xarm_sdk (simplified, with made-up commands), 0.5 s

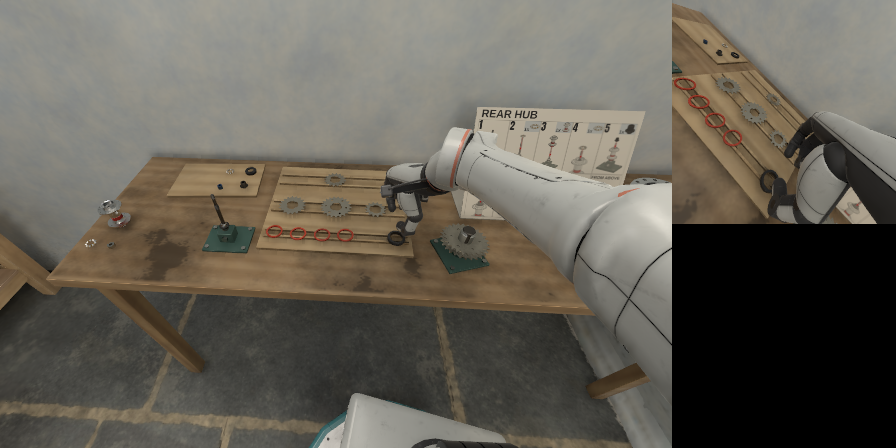R 535 159 99, 0 0 -100, 90 43 0, 24, tips 24 35 157, 23 99 160, 9 62 106, -14 57 94, -30 56 85. Base. Camera 18 177 604, 67 17 -72, 25 -97 0
arm.set_servo_cartesian([535.2, 158.5, 98.7, 179.8, 0.2, 115.7])
arm.set_gripper_position(152)
arm.move_thumb(23.6, 35.0, 157.0)
arm.move_index(23.1, 99.1, 159.6)
arm.move_middle(8.6, 62.1, 105.6)
arm.move_ring(-13.9, 57.1, 93.7)
arm.move_little(-29.9, 55.6, 84.7)
base.move(0.0, 0.0, 0.0)

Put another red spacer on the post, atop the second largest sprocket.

arm.set_servo_cartesian([526.6, 243.2, 78.8, 179.1, 0.0, 104.6])
arm.set_gripper_position(205)
arm.move_thumb(21.6, 29.0, 160.0)
arm.move_index(22.4, 103.9, 161.7)
arm.move_middle(8.5, 62.2, 105.5)
arm.move_ring(-13.8, 56.8, 93.6)
arm.move_little(-29.5, 55.7, 84.7)
base.move(0.0, -0.1, 0.0)
